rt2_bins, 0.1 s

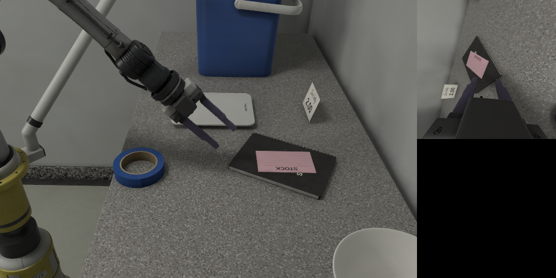R 412 376 1001, 48 51 -71, -28 -68 -68, 42. Camera 875 -117 1469, -58 57 -58, 69 72 1

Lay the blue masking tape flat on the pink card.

0 124 122 127 122 129 131 121
